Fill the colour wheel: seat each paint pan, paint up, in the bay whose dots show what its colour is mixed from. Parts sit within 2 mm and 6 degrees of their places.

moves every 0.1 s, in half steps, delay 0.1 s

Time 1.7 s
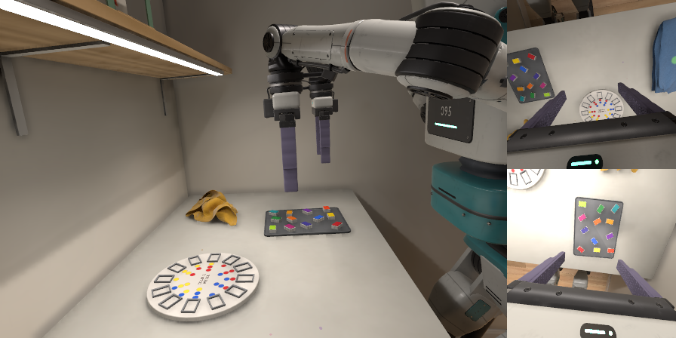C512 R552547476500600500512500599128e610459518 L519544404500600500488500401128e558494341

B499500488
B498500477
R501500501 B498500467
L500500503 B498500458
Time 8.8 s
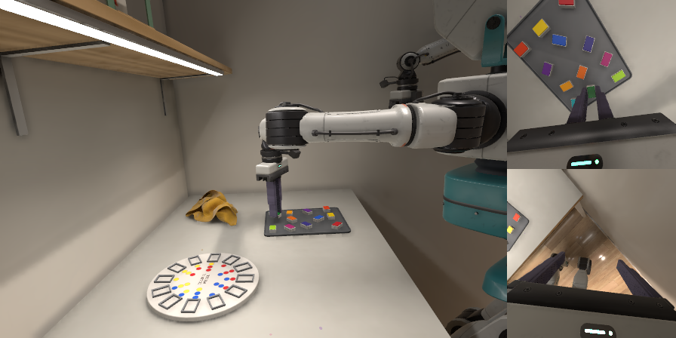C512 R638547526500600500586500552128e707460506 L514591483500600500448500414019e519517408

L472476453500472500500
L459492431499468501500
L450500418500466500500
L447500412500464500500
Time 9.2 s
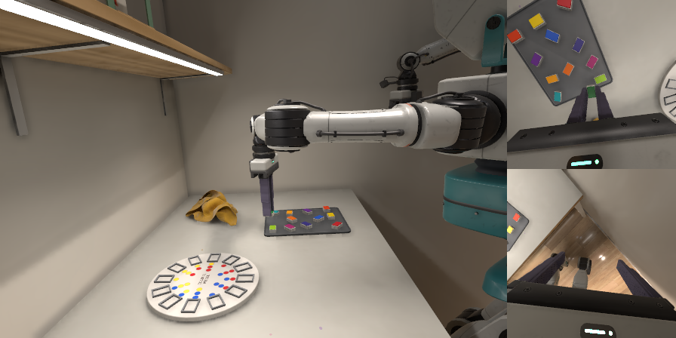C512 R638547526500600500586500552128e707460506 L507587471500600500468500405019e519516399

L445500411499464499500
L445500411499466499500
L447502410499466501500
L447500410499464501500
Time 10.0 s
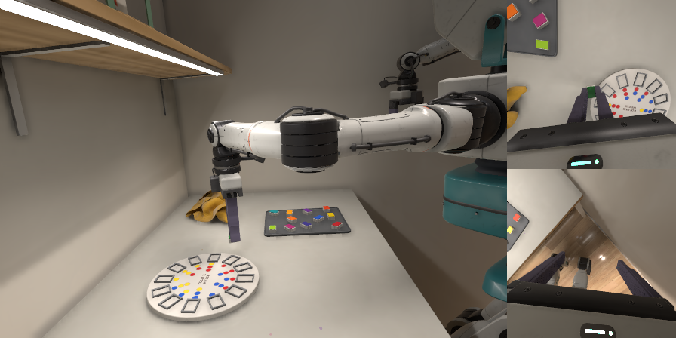C512 R638547526500600500586500552128e707460506 L483587431500600501523500403019e523519369

L445500411499464501500
L445500411500466500500
L447500410500466500500
L447500412499464501500
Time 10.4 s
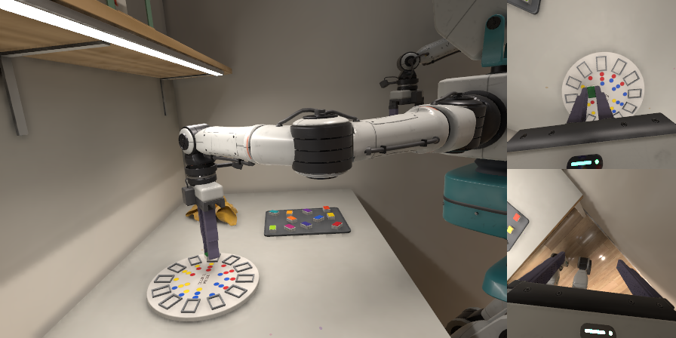C512 R638547526500600500586500552128e707460506 L471587411501600500548500412019e526520362

L447500412499464501500
L447502415499466501500
L453504426499466501500
L464506441499468501500
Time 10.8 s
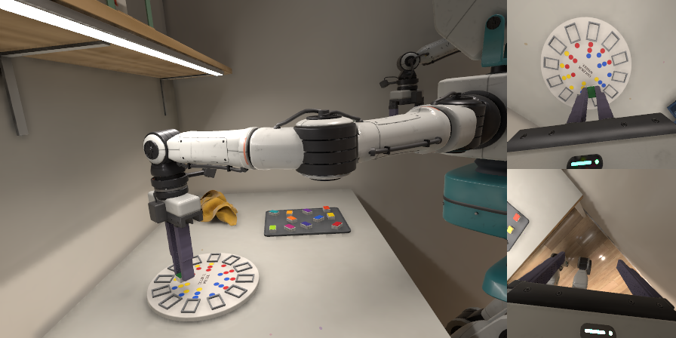C512 R638547526500600500586500552128e707460506 L459587392501600500570500429019e527520360

L478504464499478501500
L488504484499486501500
L494506495
L499506499
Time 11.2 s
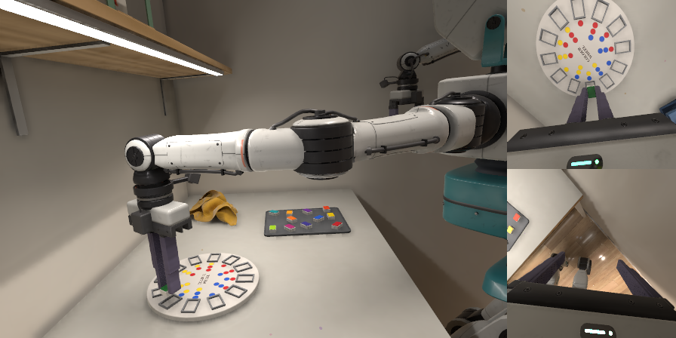C512 R638547526500600500586500552128e707460506 L455588385500600500580500440019e526520362

L500504500
L501504501
hold
hold
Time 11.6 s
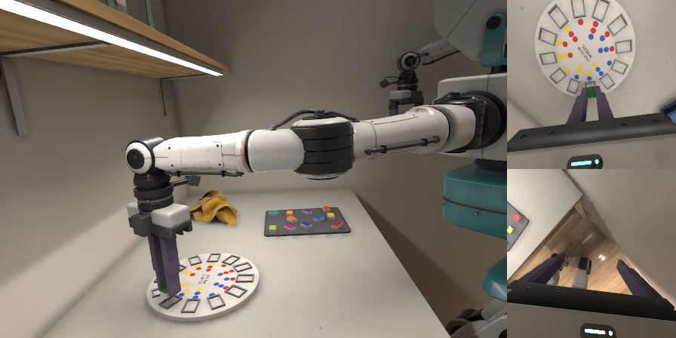C512 R638547526500600500586500552128e707460506 L455589385500600500580500440019e526520362

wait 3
L497510500
L497520500
L499520501
L500514503
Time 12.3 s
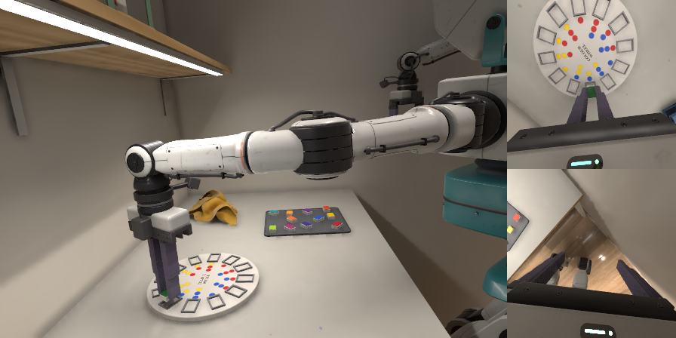C512 R638547526500600500586500552128e707460506 L455592385500600500580500440019e526521362

L500512500
L500510500
L500508500
hold
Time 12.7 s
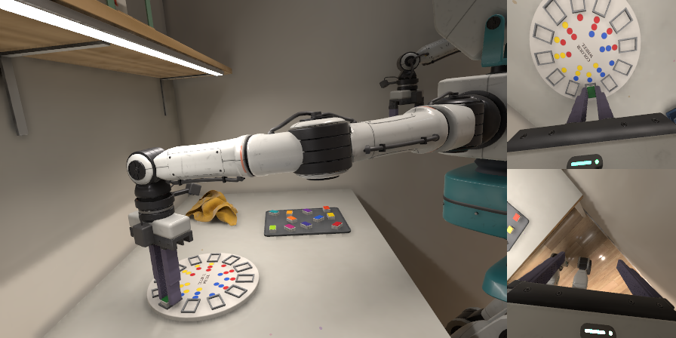C512 R638547526500600500586500552128e707460506 L455594385500600500580500440019e526521362

hold
L500502500
hold
hold
hold
L500500500
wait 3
L500500500500500500510
L500502500500500500509
hold
hold
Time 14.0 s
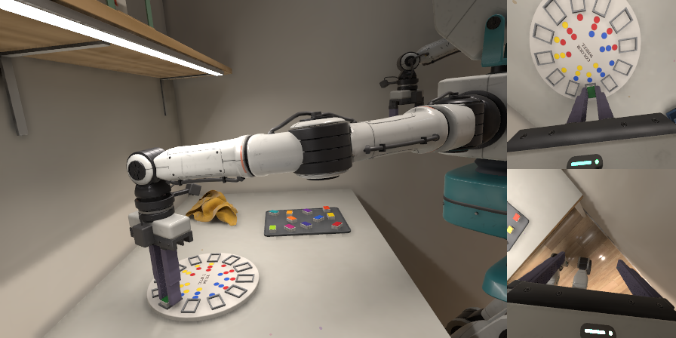C512 R638547526500600500586500552128e707460506 L455594385500600500580500440019e526521362

hold
hold
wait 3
L500498500
L500494500
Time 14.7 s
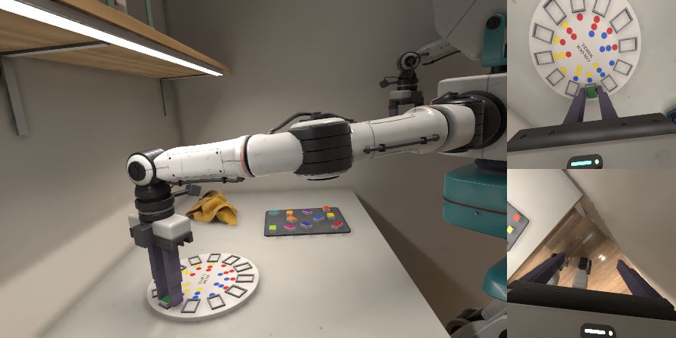C512 R638547526500600500586500552128e707460506 L455595385500600500580500440028e526521362

L500484500
L500470500
L505466507500498500500
L512472516499494501500
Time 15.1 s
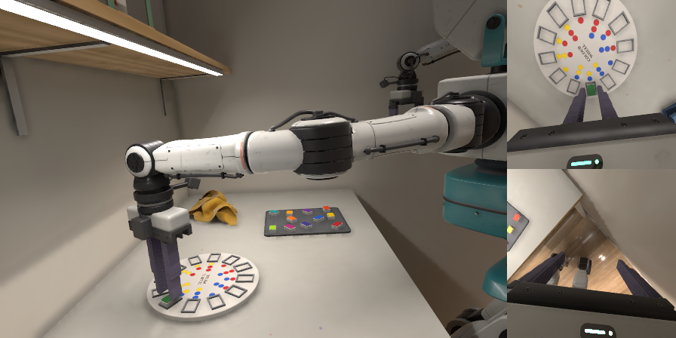C512 R638547526500600500586500552128e707460506 L455590385500600500580500440028e526521362

L523484534499490501500
L537494555497488500500
L548500570497486500500
L555500576499486501500
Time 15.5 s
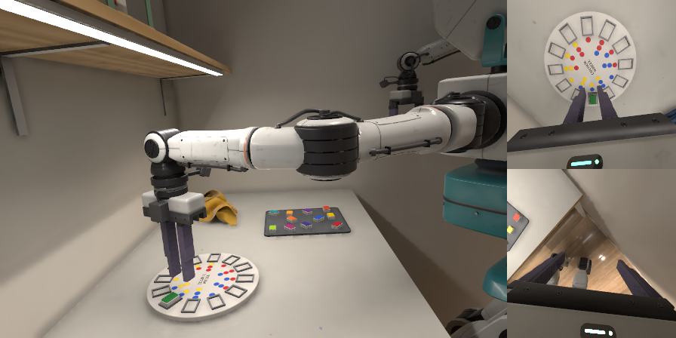C512 R638547526500600500586500552128e707460506 L461587395499600498585500447028e527520360

L558500579499486501500
L557500580499486499500
L556500582499486499500
L556500582497484500500
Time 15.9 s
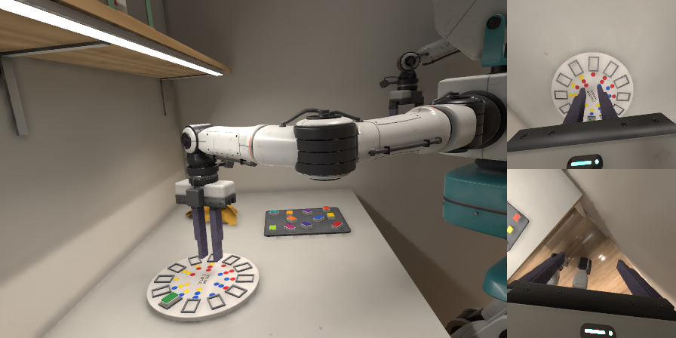C512 R638547526500600500586500552128e707460506 L474587412498600496590500456028e527520360

L557500580497484500500
L557500580500486500500
L557502580500486500500
Re500500500 L557500580497486500500e482494551
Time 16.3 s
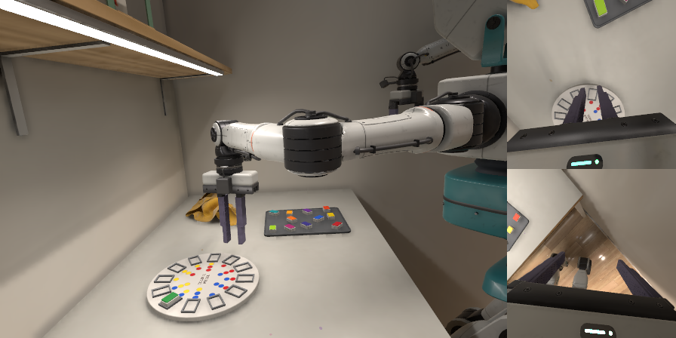C512 R638547526500600500586500552128e707460506 L486587430498600494594500467028e524520367

L556500582497486500500
L556498582499486499500
L555504579499486499500
L555506579499486501500
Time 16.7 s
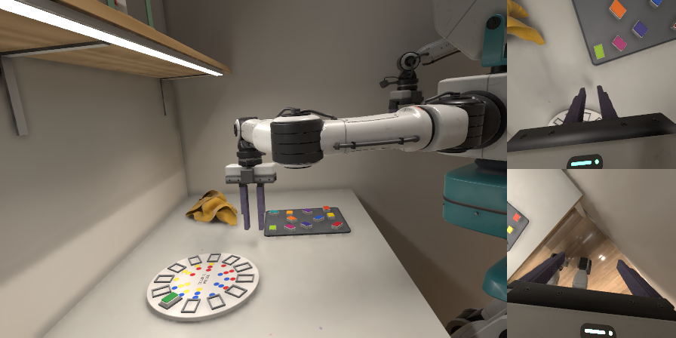C512 R638547526500600500586500552128e707459506 L499587448498600492597500477028e520520380

L551510572499486501500
L543516560499486499500
L528518541499488499500
L514514523500492500500
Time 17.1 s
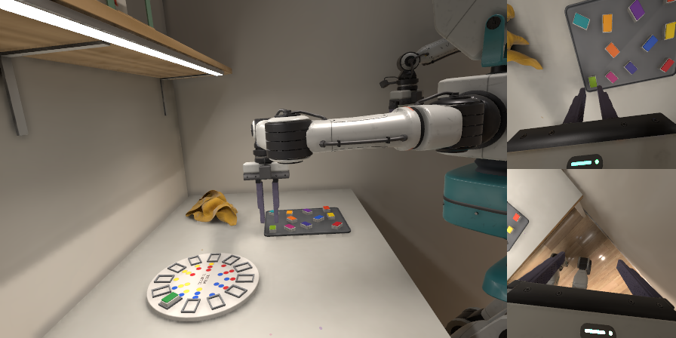C512 R638547526500600500586500552128e707459506 L509590463499599490599500488028e518521394

L505510510
L501508501
L500506500
hold
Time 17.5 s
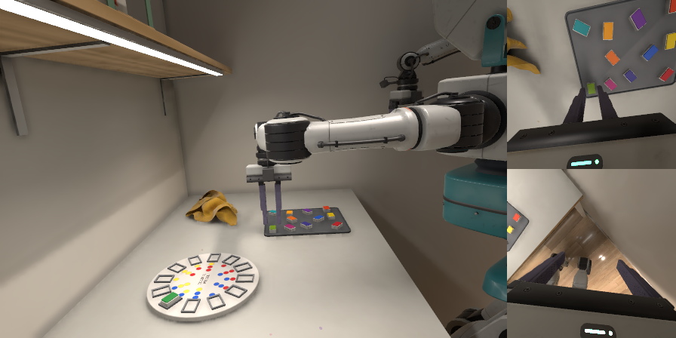C512 R638547526500600500586500552128e707459506 L510592465499599490600500490028e518521397

hold
L500502500
L500510500
L500516500
L501516501
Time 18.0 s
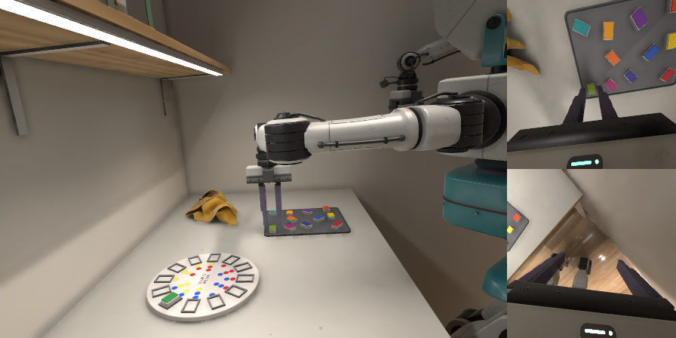C512 R638547526500600500586500552128e707459506 L510593465499599490600500490028e518522397

L501514501500500500486
L500510500
hold
hold
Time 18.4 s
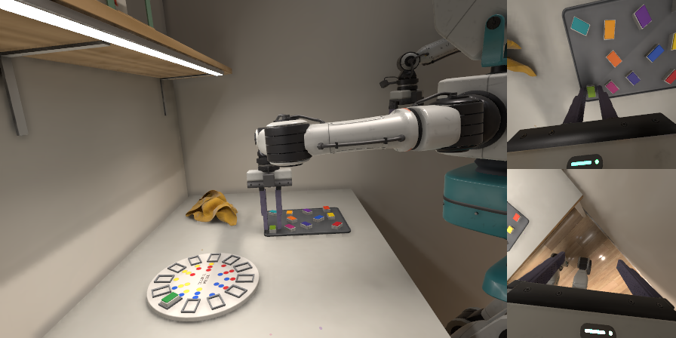C512 R638547526500600500586500552128e707460506 L510596465499599490600500490028e518523398

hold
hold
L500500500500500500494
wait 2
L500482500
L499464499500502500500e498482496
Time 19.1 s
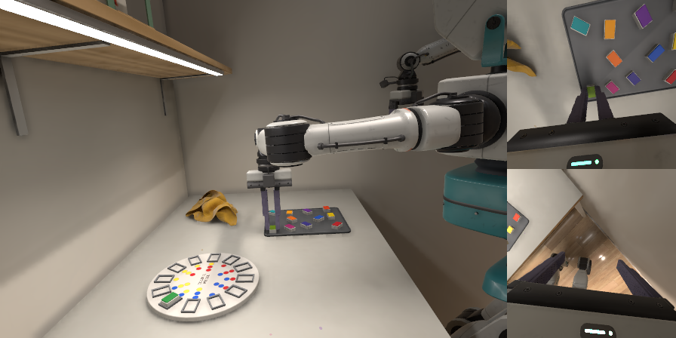C512 R638547526500600500586500552128e707459506 L510596465499599490600500490019e518523398

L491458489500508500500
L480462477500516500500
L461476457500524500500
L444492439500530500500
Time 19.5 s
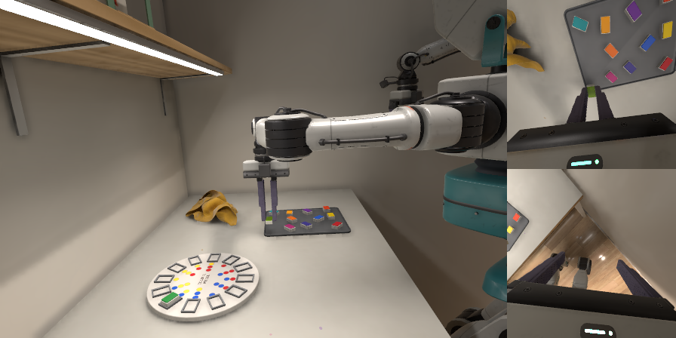C512 R638547526500600500586500552128e707460506 L507587462498600490598500481020e518520395

L435500426499530499500
L430500422497530500500
L427500419499532501500
L427500419500532500500
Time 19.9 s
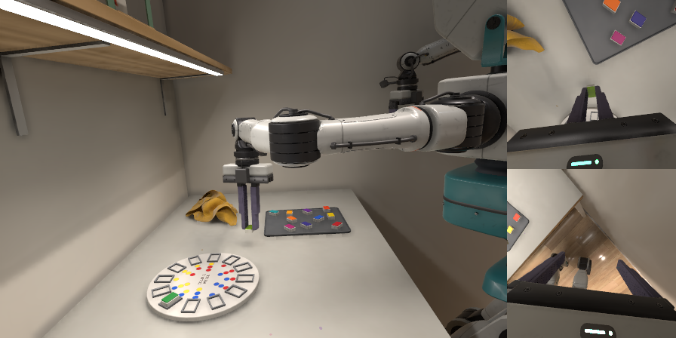C512 R638547526500600500586500552128e707460506 L492587445496599490591500459019e520520382

L429500420500532500500
L429500420499532501500
L427500419499532501500
L427500419500530500500
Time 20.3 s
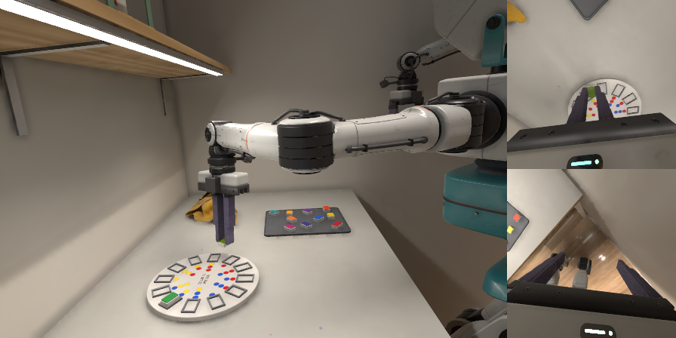C512 R638547526500600500586500552128e707460506 L477587427494599492579499438019e522520371

L427500419501530501500
L429500420500532503500
L429500420499532501500
L429502423499532501500
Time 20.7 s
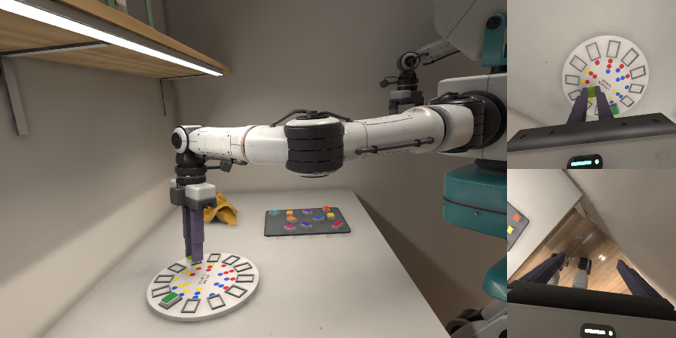C512 R638547526500600500586500552128e707460506 L461587409492600494562500421019e524520366

L438506434499532501500
L452510449499530501500
L471508469499522501500
L486506485499512501500
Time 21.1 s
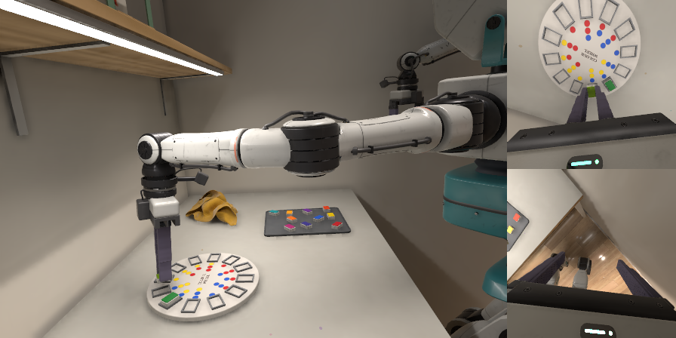C512 R638547526500600500586500552128e707460506 L449588395491600496543500410019e524521368

L494506495499506501500
L497508500
hold
L501502501
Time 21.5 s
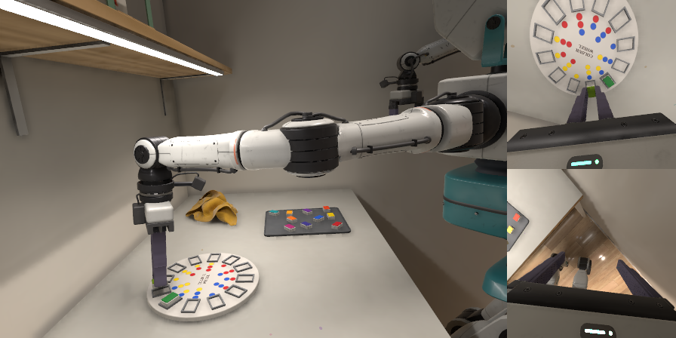C512 R638547526500600500586500552128e707460506 L447590394490599496539500408019e523521369

hold
L500500500
hold
hold
L500508500
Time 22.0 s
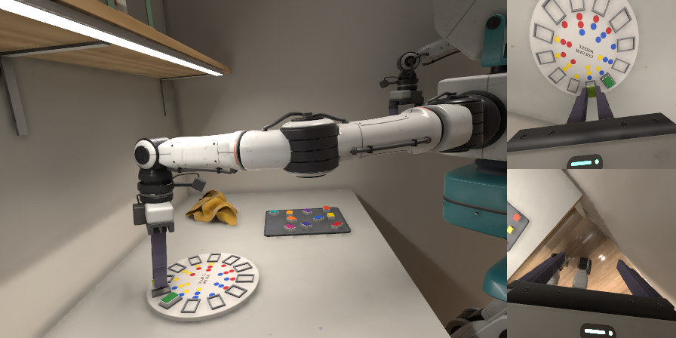C512 R638547526500600500586500552128e707460506 L447590394490599496539500408019e523521369

L500516500
L500518500
L500514500
L500512500
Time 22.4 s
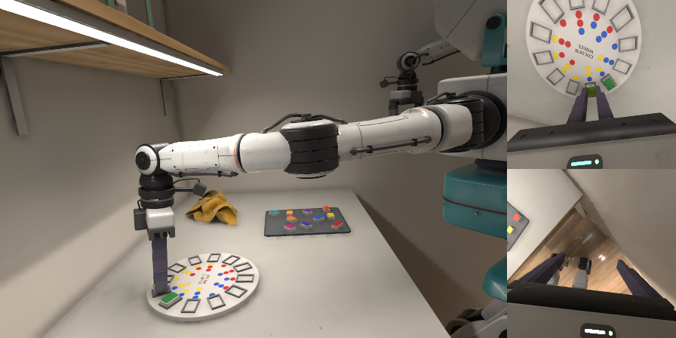C512 R638547526500600500586500552128e707460506 L447593394490599496539500408019e523522369

L500512500
hold
hold
hold
L500504500500500500510
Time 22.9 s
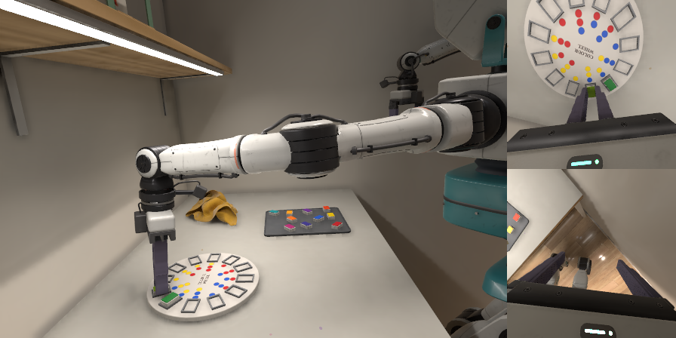C512 R638547526500600500586500552128e707459506 L447594394490599496539500408019e523522369

L500504500500500500509
L500502500
L500500500
L499498499
L499492499
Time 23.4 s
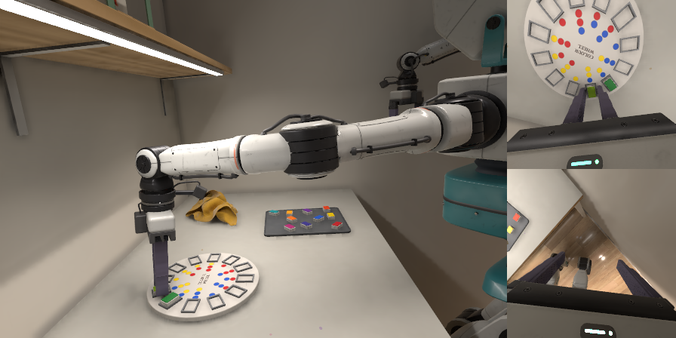C512 R638547526500600500586500552128e707460506 L447594394490599496539500408028e523522369

L500478500
L503468503500498500500
L510470509501494499500
L524478518501488499500
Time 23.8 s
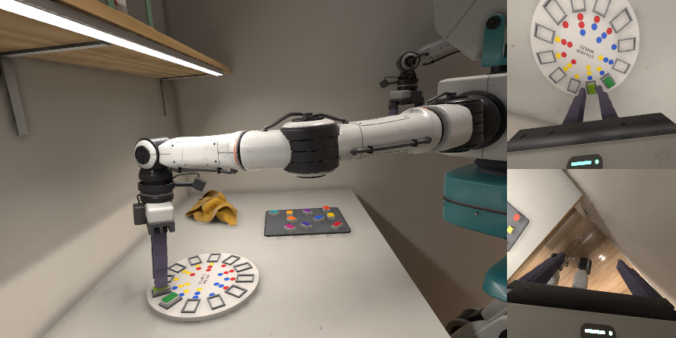C512 R638547526500600500586500552128e707460506 L448589395490599496540500408028e523521369

L544488534503482497500
L562496550501478496500
L576500562501478496500
L583502566503478494500
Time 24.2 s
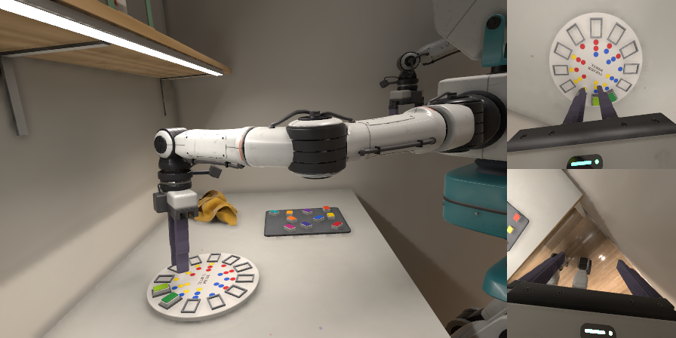C512 R638547526500600500586500552128e707460506 L459587404493600495553500415028e525521365

L586502566504476496500
L585500567504476496500
L585500567504478496500
L585500567504478496500
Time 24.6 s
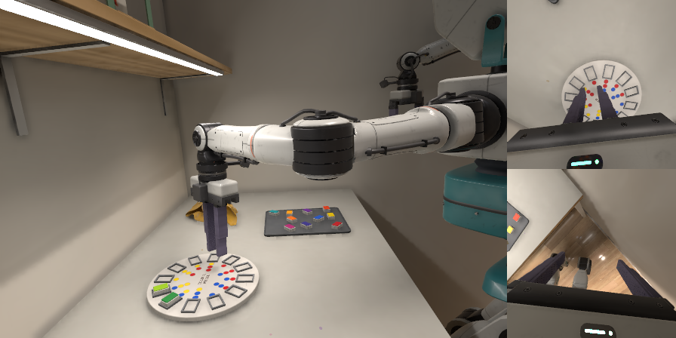C512 R638547526500600500586500552128e707460506 L477587419496600497567501426028e527520361

L585502567503478494500
L583502569503478494500
L585500570504476496500
L585500567505476497500
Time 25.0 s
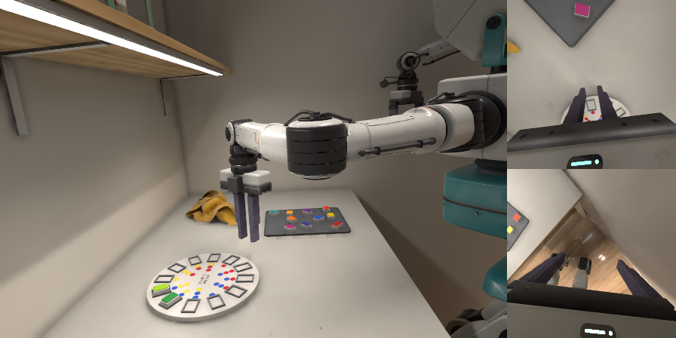C512 R638547526500600500586500552128e707460506 L496587434499600498578500438028e525521364

L583500566505478497500
L585500567504478496500e484498539
L585500567504476496500e483496546
L583500569505476497500e484498550
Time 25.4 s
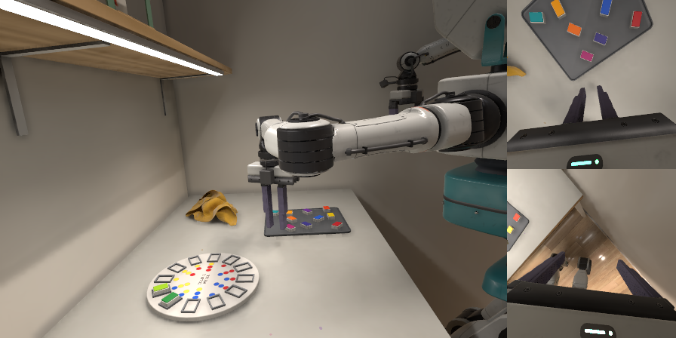C512 R638547526500600500586500552128e707459506 L515587449501600501588500453028e522521372

L583500569505478497500
L583498566504478498500
L583500566504476498500
L583502569505476497500
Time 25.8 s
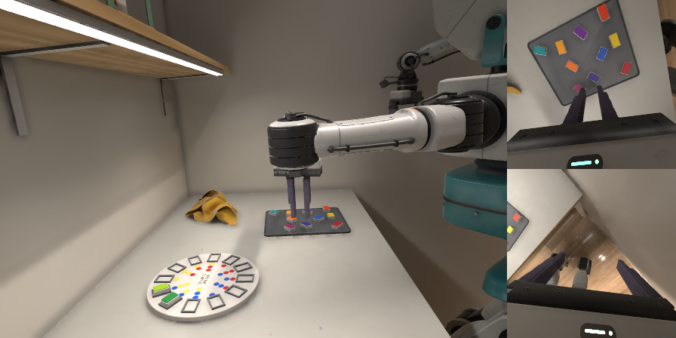C512 R638547526500600500586500552128e707459506 L533587464501600505595500469028e519522385

L582504568505478497500
L580506563504478498500
L571512555506478500500e507504573
L556516545506480500500e509502559
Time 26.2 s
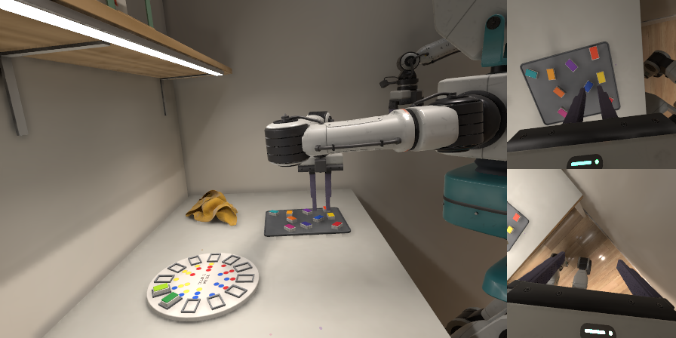C512 R638547526500600500586500552128e707459506 L551588478501600508599500485028e519523403

L534514528504484498500
L515512513501490499500
L504510504
L501508501
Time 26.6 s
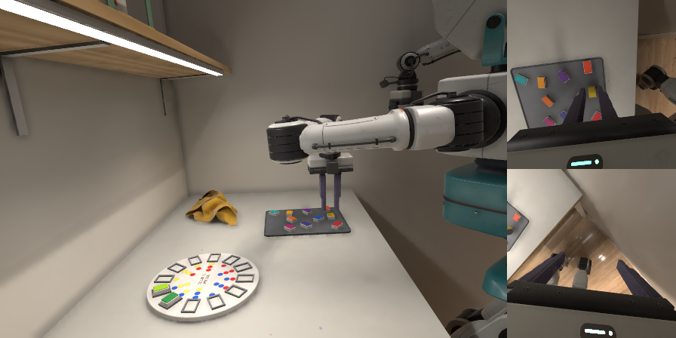C512 R638547526500600500586500552128e707459507 L558591484500600510600500496028e520524412

L500506500
hold
hold
hold
L500508500
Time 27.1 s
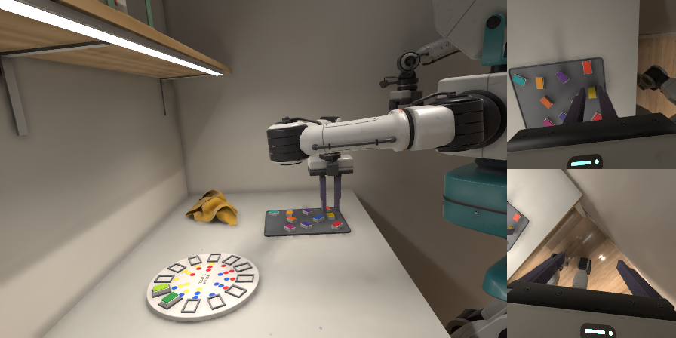C512 R638547526500600500586500552128e707459507 L558592484500600510600500496028e520525412

L500516500
L500516500
L500512500500500500486
L500508500
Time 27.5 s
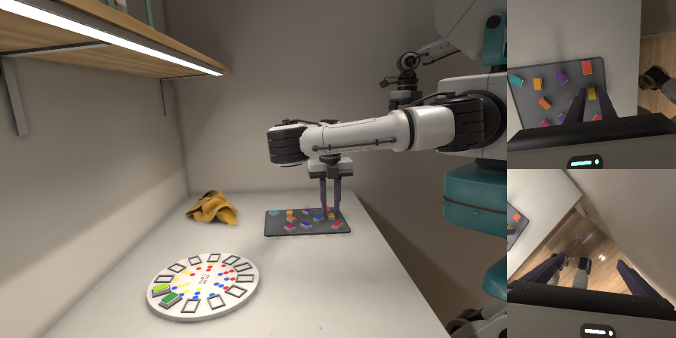C512 R638547526500600500586500552128e707459507 L558595484501599510600500496028e520526412

L500506500
hold
hold
L500502500500500500494
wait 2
L500484500
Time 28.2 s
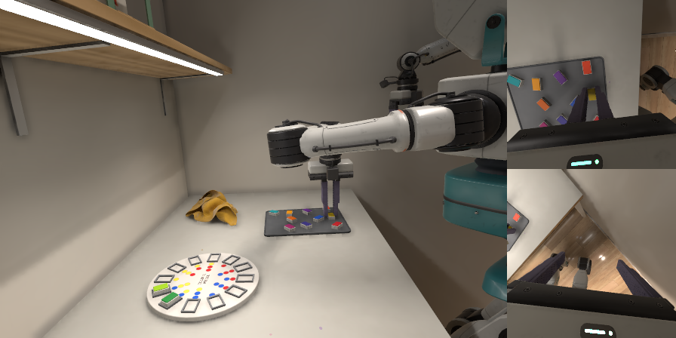C512 R638547526500600500586500552128e707459507 L558596484501599510600500496019e520526412

L499466499
L488460492500492500500
L475464483500484500500
L453478469500476500500
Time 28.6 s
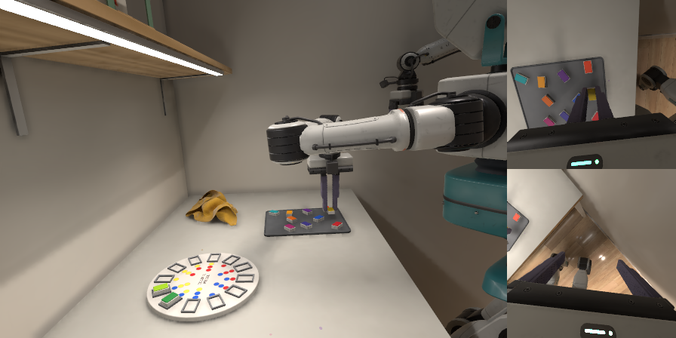C512 R638547526500600500586500552128e707459507 L557590483500599510600500498019e520524411

L434492457500472500500
L422498446500470500500
L417500442500470500500
L415500442500470500500
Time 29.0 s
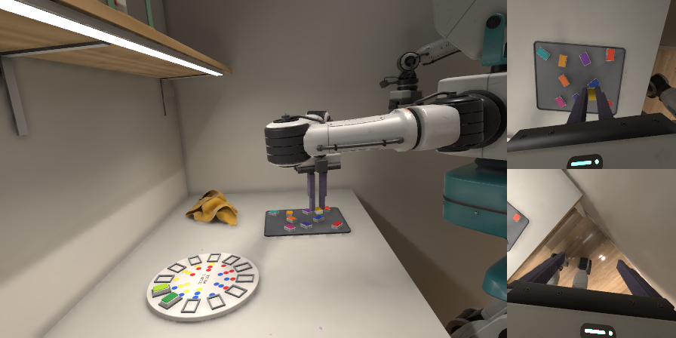C512 R638547526500600500586500552128e707459507 L544587474498599511598500518019e518523397

L412500443499470501500
L413500441499470501500
L413502441499470501500
L415502442499470501500
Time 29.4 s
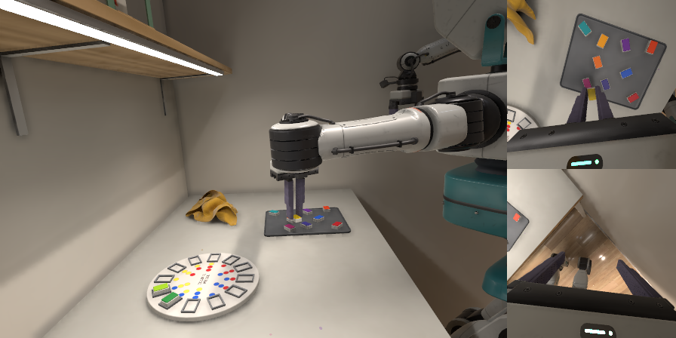C512 R638547526500600500586500552128e707459507 L524587461496599510591499540019e520522380

L415500442500470500500
L413500441500470500500
L413500441499470501500
L415500442499470501500
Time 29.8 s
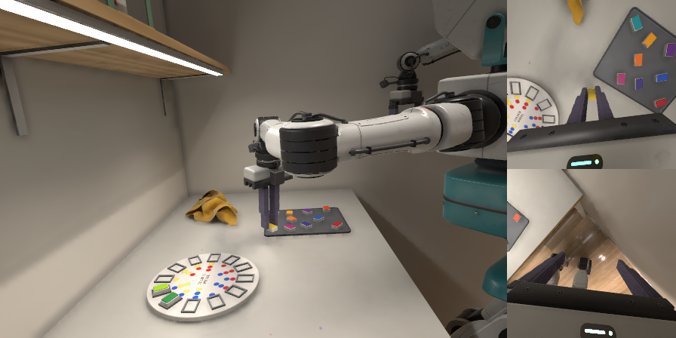C512 R638547526500600500586500552128e707459507 L505587448494599509580499560019e524521368

L415500442499470501500
L412500443499470501500
L412500443499470501500
L415500442500470503500
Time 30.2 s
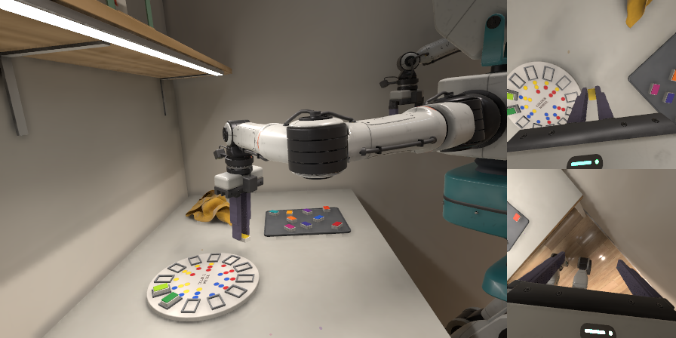C512 R638547526500600500586500552128e707459507 L486587435493600506563500577019e525521364

L415500442500470503500
L413500441499472501500
L415500442500472500500
L415500442499470501500
